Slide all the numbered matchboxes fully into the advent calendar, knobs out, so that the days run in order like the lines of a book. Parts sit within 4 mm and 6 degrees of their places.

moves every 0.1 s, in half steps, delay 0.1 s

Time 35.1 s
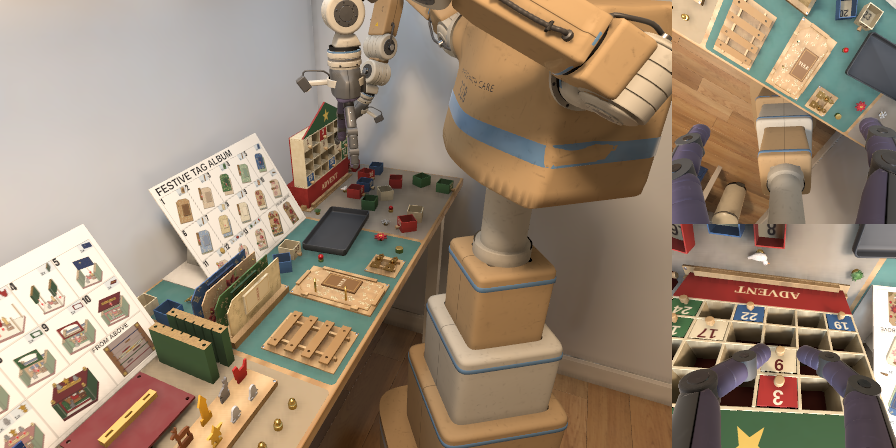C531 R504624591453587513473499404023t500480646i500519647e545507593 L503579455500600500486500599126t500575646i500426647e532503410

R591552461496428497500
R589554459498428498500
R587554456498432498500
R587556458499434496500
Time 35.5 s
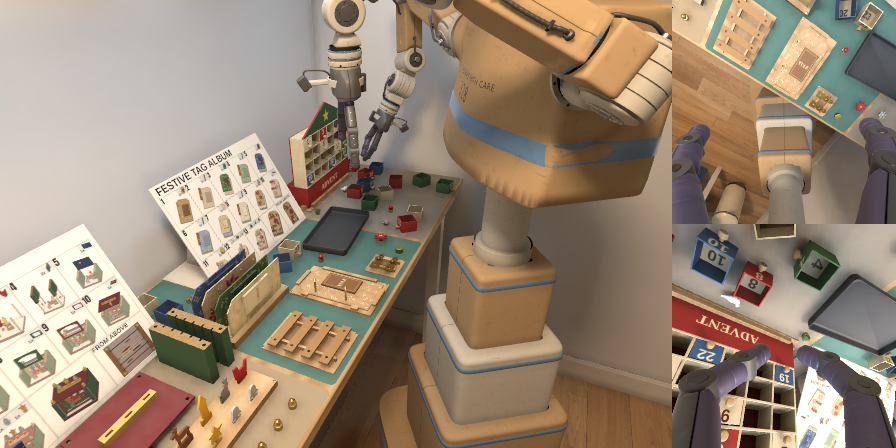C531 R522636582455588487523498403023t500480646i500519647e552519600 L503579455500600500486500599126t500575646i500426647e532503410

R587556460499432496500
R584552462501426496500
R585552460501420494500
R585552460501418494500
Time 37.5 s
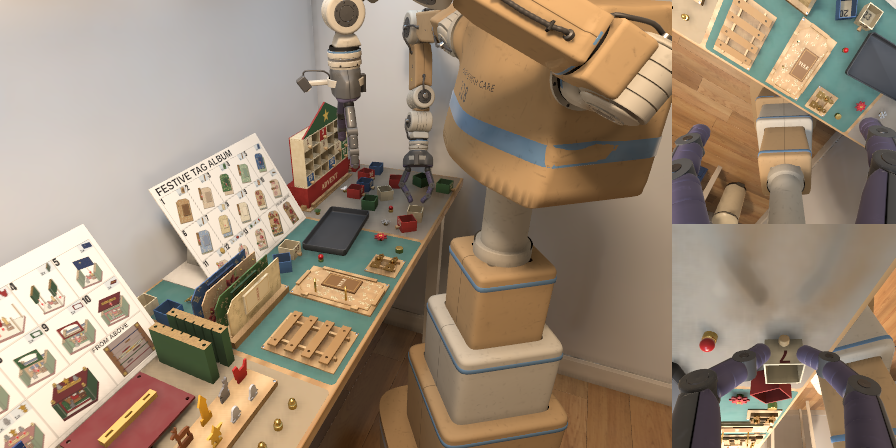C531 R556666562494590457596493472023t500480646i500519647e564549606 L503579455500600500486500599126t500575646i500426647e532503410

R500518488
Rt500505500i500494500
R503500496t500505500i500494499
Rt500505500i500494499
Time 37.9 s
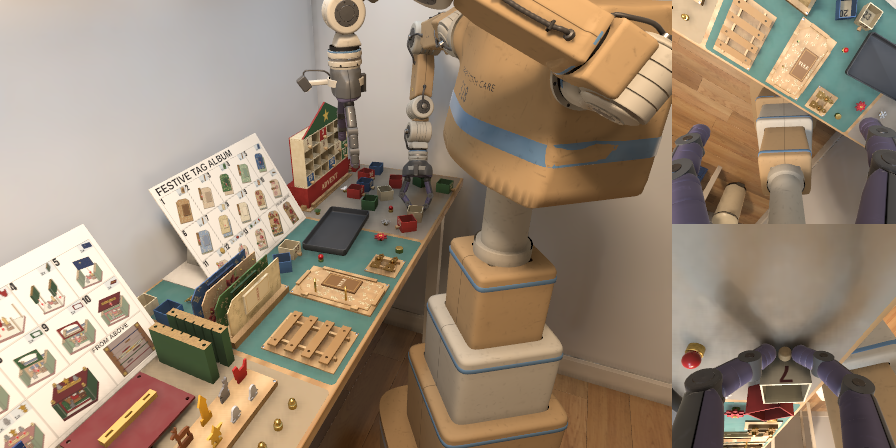C531 R555670560494590458596493472010t500486646i500513647e566552605 L503579455500600500486500599126t500575646i500426647e532503410

Ri500494500
Rt500502499i500496498
Rt500505498i500491496
R506496499t500506497i500490495
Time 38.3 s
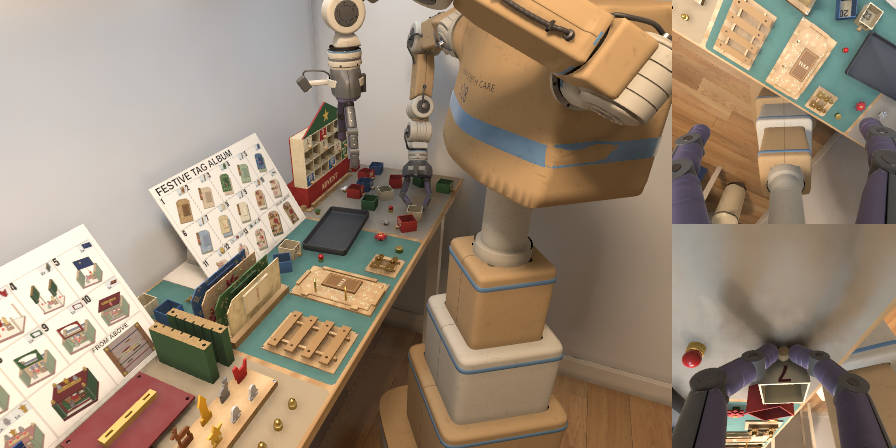C531 R555670560494590458596493472008t500487646i500511647e566552605 L503579455500600500486500599126t500575646i500426647e532503410

R504470499t500507497i500490496
R498438498500504500500t500506498i500492497
R484418500500518500500t500504499i500495498
R468416499498536500500i500494498
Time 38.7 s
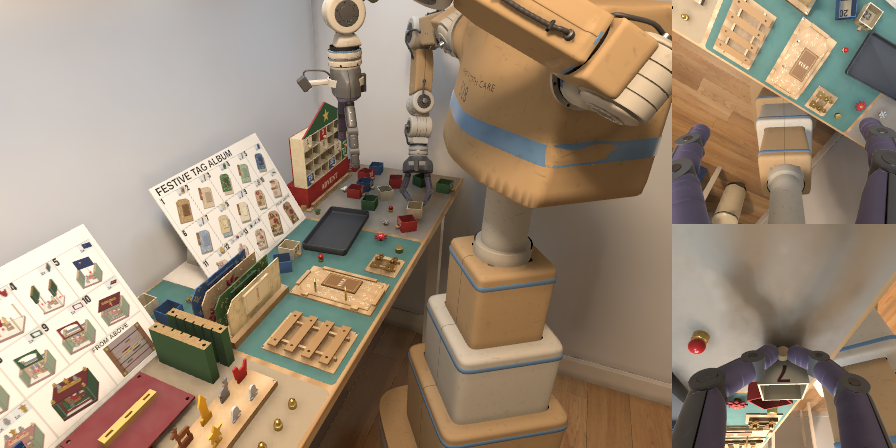C531 R555662560493591458595493470007t500487646i500511647e560542606 L503579455500600500486500599126t500575646i500426647e532503410

R443426502496558501500t500505498i500493497
R427442503495574503500t500506498i500492497
R417450504495584503500t500507497i500490496
R415452504497586504500
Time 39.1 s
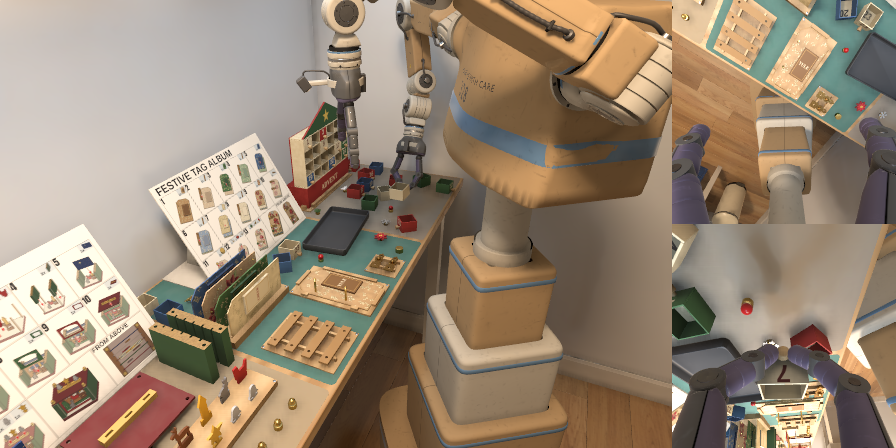C531 R542648561475590464574493433007t500487646i500511647e556531604 L503579455500600500486500599126t500575646i500426647e532503410

R413452503497588506500
R413452501497586506500
R411454501499586504500
R417458500499578504500t500505498i500491497e484500496
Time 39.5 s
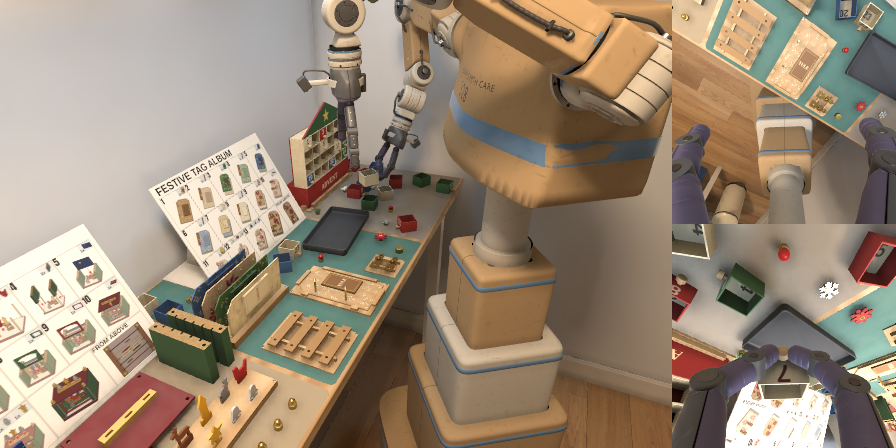C531 R522639563456589484520493402007t500488646i500511647e555528604 L503579455500600500486500599126t500575646i500426647e532503410

R437468501499560504500t500506498i500490496e486506498
R462480500500538502500
R472484500500528502500
R478486501502524502500t500504498i500493497
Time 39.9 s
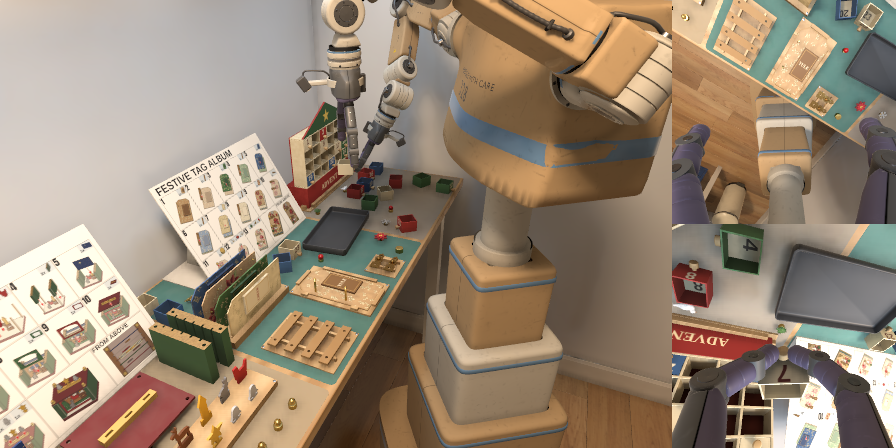C531 R510633563452588502482492402007t500488646i500511647e553530603 L503579455500600500486500599126t500575646i500426647e532503410

R477488503502524500500t500503499i500495498e484526496
R478486509502526500500e456504485
R473486508502526500500e424472465
R446486512500520502500t500504498
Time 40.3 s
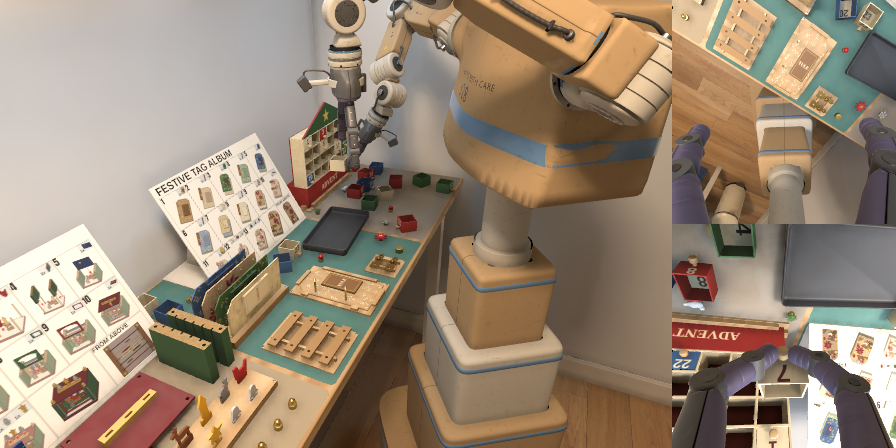C531 R505631565452587511465493407007t500487646i500511647e545531600 L503579455500600500486500599126t500575646i500426647e532503410

R424488519500514500500
R429490526500508500500
R452494521t500505498i500493497
R476494513t500504499i500494498
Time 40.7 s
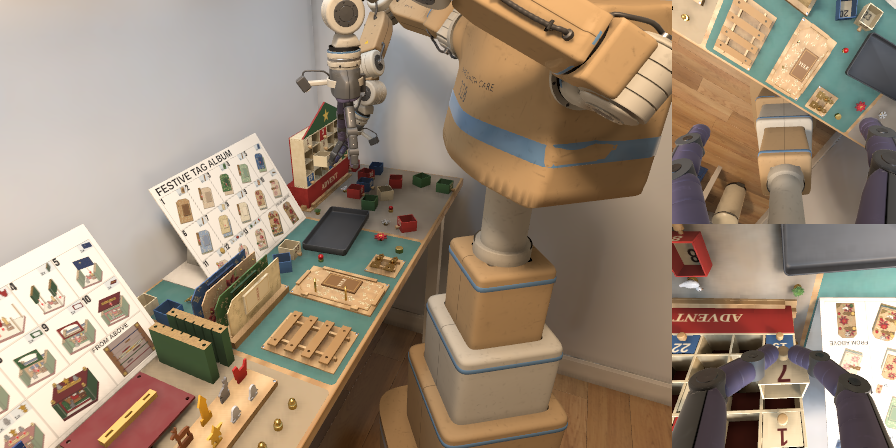C531 R491630570453587516457493410007t500487646i500511647e537526595 L503579455500600500486500599126t500575646i500426647e532503410

Ri500495498
hold
hold
hold
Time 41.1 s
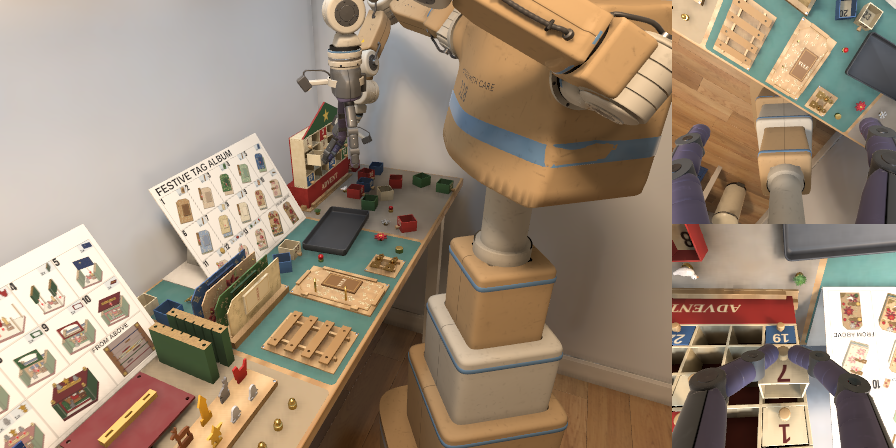C531 R488630571453587515457493410007t500487646i500511647e536526595 L503579455500600500486500599126t500575646i500426647e532503410

R500496498504504503500
R496494497506506503500
R490494501
R487496504502502500500
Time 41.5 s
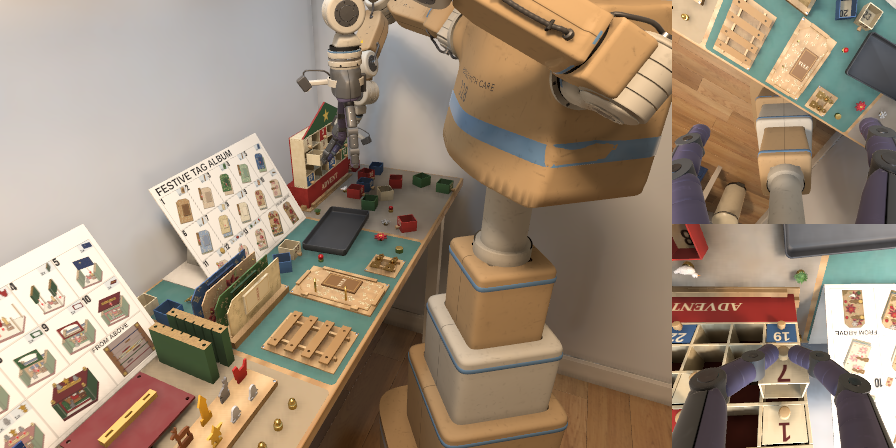C531 R487629571453586519455494411007t500487646i500511647e533525592 L503579455500600500486500599126t500575646i500426647e532503410

R491496505
hold
hold
hold
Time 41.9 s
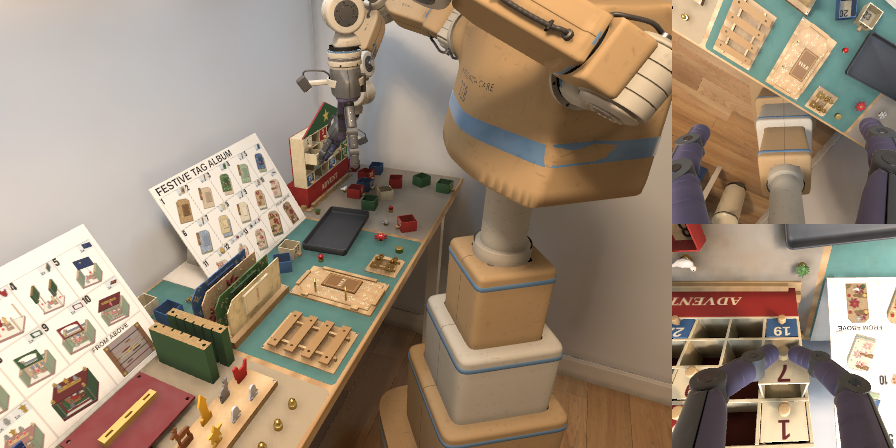C531 R486629572453586519454495411007t500487646i500511647e532524592 L503579455500600500486500599126t500575646i500426647e532503410

hold
hold
hold
R503496496
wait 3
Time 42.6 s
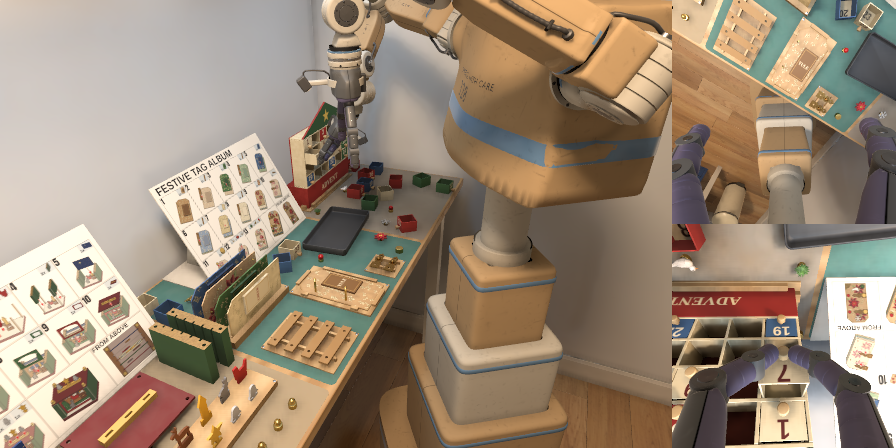C531 R486629572453586519454495411007t500487646i500511647e532524592 L503579455500600500486500599126t500575646i500426647e532503410

R485496508
R467496515
R463498519
R467498515t500503499i500496499
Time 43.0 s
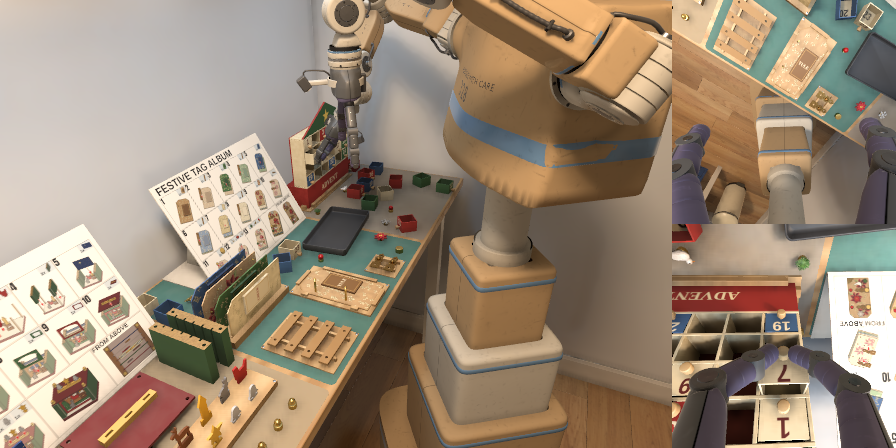C531 R481629574453586519454495411007t500487646i500511647e531524591 L503579455500600500486500599126t500575646i500426647e532503410

R480496509t500501500i500499500
R491496505t500499500i500501500
Rt500497500i500503500
R507496497t500495500i500505500
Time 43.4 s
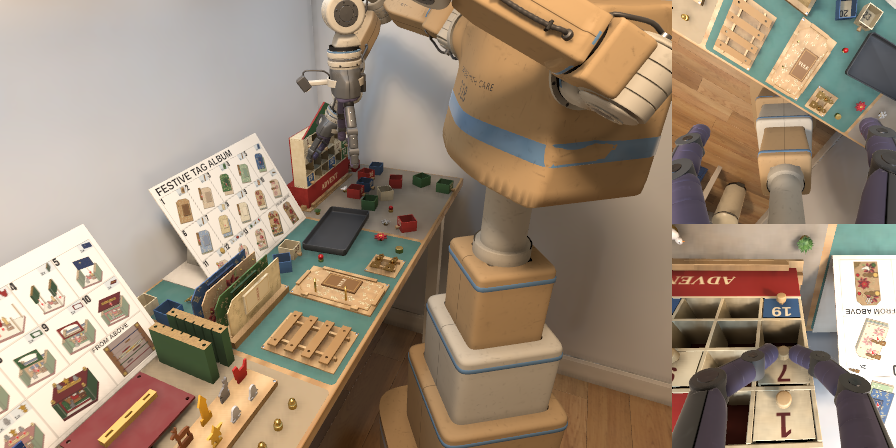C531 R477630576453586519454495411010t500486646i500512647e531524591 L503579455500600500486500599126t500575646i500426647e532503410

R535496485t500493500i500508500
R569500474t500496500i500506500
R596508482
R608516496500502498500i500501500
